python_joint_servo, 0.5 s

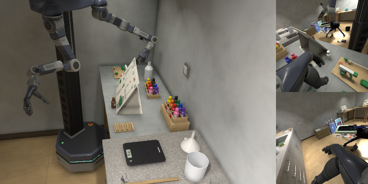R joints -14 18 98 101 29 -60 6, 358 -559 241, 76 7 -64, 9 -100 0, 96, tips 15 -12 123, 21 106 124, 4 106 125, -13 107 122, -28 104 102. L joints 82 62 -94 47 105 -99 -98, 294 457 161, -38 -17 -91, -31 95 -4, 40, tips 15 -20 124, 24 -75 126, 7 -75 126, -10 -40 66, -21 -39 59. Torso joints 826. Base. Camera 1420 -1107 1067, -48 69 -54, 79 61 6
right.servo_j([-0.242, 0.318, 1.704, 1.762, 0.504, -1.042, 0.098])
right.gripper.move(0.096)
right.move_thumb(0.015, -0.012, 0.123)
right.move_index(0.021, 0.106, 0.124)
right.move_middle(0.004, 0.106, 0.125)
right.move_ring(-0.013, 0.107, 0.122)
right.move_little(-0.028, 0.104, 0.102)
left.servo_j([1.430, 1.078, -1.645, 0.813, 1.829, -1.735, -1.718])
left.gripper.move(0.040)
left.move_thumb(0.015, -0.020, 0.124)
left.move_index(0.024, -0.075, 0.126)
left.move_middle(0.007, -0.075, 0.126)
left.move_ring(-0.010, -0.040, 0.066)
left.move_little(-0.021, -0.039, 0.059)
torso.move(0.826)
base.move(0.000, 0.000, 0.000)

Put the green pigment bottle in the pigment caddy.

right.servo_j([-0.241, 0.318, 1.703, 1.761, 0.504, -1.042, 0.098])
left.servo_j([1.435, 1.103, -1.717, 0.678, 1.731, -1.753, -2.094])
left.move_index(0.024, -0.074, 0.126)
left.move_middle(0.007, -0.074, 0.126)
